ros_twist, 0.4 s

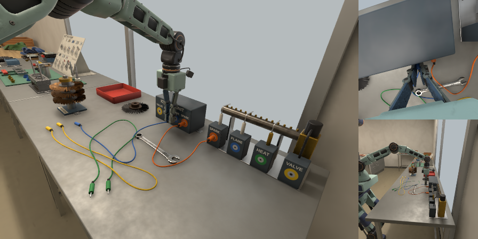R 658 190 57, -1 -1 -100, 0 -100 1, 10. Base. Camera 182 -295 390, 66 60 -45, 69 -72 5

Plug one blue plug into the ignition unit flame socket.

twist: {linear: {x: 0.054, y: 0.000, z: 0.004}, angular: {x: 0.00, y: -0.07, z: -0.01}}
gripper: {position: 0.000}
cmd_vel: {linear: {x: -0.001, y: 0.000}, angular: {z: 0.000}}
